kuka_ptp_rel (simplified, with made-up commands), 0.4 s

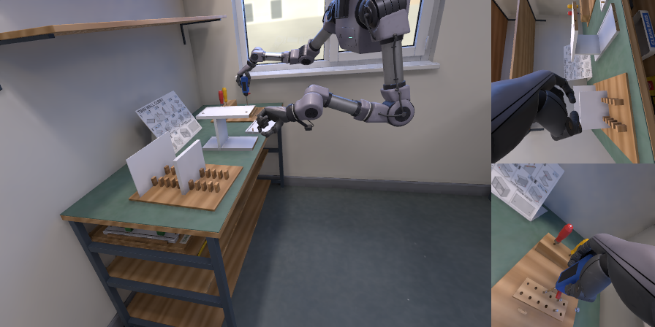R joints 19 49 73 41 -59 4, 530 -654 1024, 1 -5 -100, 96 -28 2, 34, tips 9 20 124, 22 68 125, 5 71 126, -13 72 122, -31 63 109. L joints -15 9 128 34 -45 -81, 479 245 1026, 80 20 -57, -38 90 -21, 6, tips 16 -31 108, 22 -62 110, 5 -43 74, -11 -40 66, -27 -38 59. Torso joints 577. Base. Camera 503 1219 1417, 4 -88 -47, -99 1 -11

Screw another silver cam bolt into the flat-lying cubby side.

R: PTP_REL {A1 -0.21, A2 -0.09, A3 0.04, A4 -0.07, A5 0.17, A6 0.08}
R: GRIP(19.2)
L: PTP_REL {A1 -0.05, A2 0.07, A3 0.03, A4 0.01, A5 0.03, A6 0.05}
L: GRIP(6.8)
